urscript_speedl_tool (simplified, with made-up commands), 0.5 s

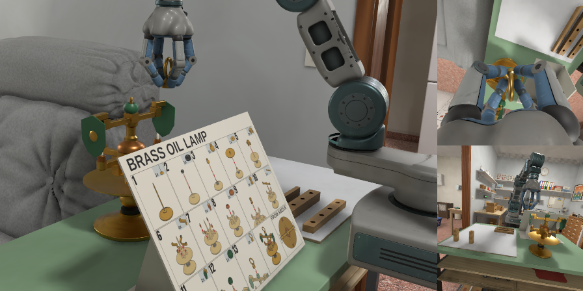R -107 190 1246, 0 100 0, 51 0 -86, 22, tips 0 -21 156, 23 0 157, 0 20 157, -19 0 157. Base. Camera 498, 1 26 96, 100 -4 0

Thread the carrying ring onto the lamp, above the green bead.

speedl(in_tool([-0.183, 0.110, -0.035, 0.00, 0.00, -0.50]), a=5)
rq_move(243)
set_thumb([0.000, 0.000, 0.000])
set_index([0.000, 0.000, -0.002])
set_middle([0.002, 0.001, 0.000])
set_ring([-0.001, 0.000, 0.002])
set_base([0.000, 0.000, 0.000])
